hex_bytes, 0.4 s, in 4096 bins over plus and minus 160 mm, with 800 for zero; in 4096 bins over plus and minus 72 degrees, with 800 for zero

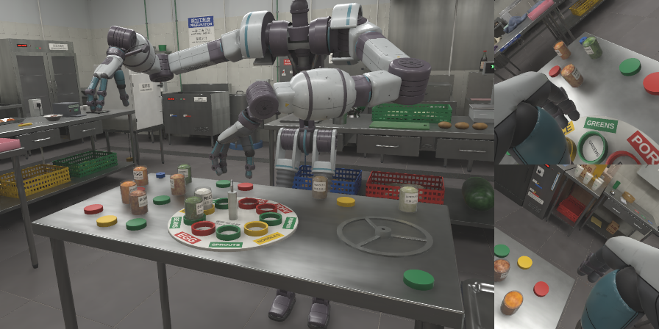R -473 117 1328, 0 100 0, -38 0 -92, 119, tips 21 -14 152, 30 130 154, 6 130 155. L -47 317 1137, -1 100 -1, 83 0 -56, 80, tips 21 -8 153, 30 -108 155, 5 -108 155. Base. Camera 445, -1 25 97, 100 3 0

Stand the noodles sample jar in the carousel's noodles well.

800800800800800800000800800800800800800800800800BD5AF17F27FF80380653A800800800800800800800800800800800800
